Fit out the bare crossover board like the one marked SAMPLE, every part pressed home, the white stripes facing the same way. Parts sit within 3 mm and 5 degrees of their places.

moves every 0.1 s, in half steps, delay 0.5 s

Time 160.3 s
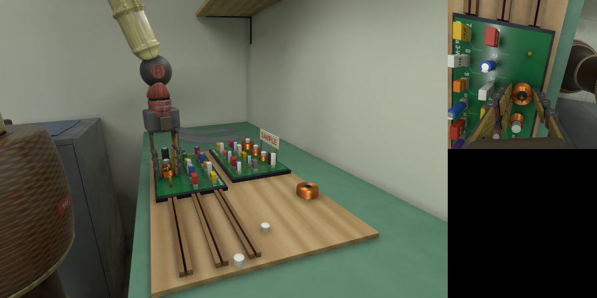C519 R454569419499600500412499452040e414405403

hold
hold
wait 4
R498492499
R498482499
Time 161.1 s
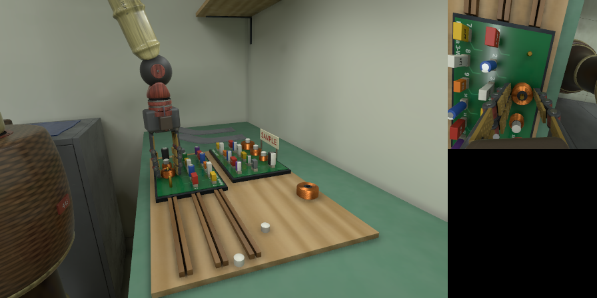C519 R454569419499600500412499452048e414405403

R501466496
R505448491
R515442479500500500479
R530448463
R548464446
R566478431
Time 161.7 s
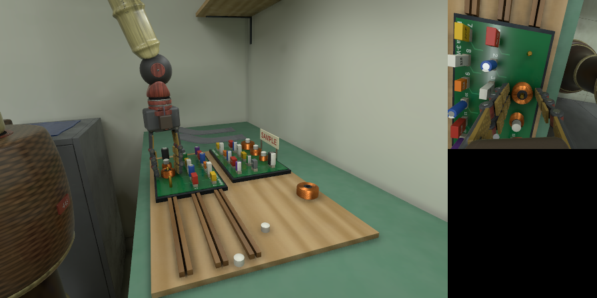C519 R454568419499600500412499452051e413404402

R573492420
R576496417
R576496417
R576496417
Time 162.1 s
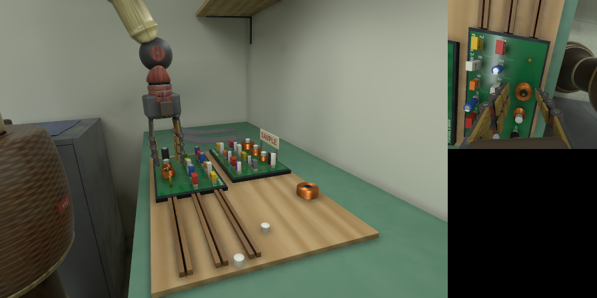C519 R457558416499600500412500452050e409398398

R576496417
R576498419
R576498419
R576498419
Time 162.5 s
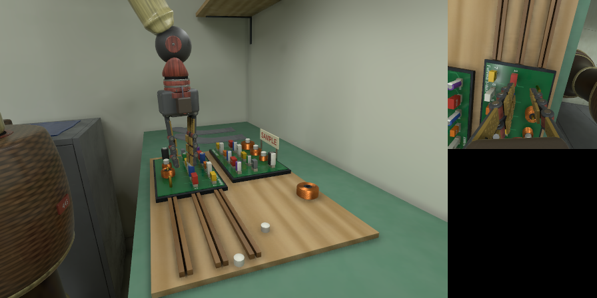C519 R470556403499600501412499452030e415400390

R576496419
R574498418
R573500422
R564510430
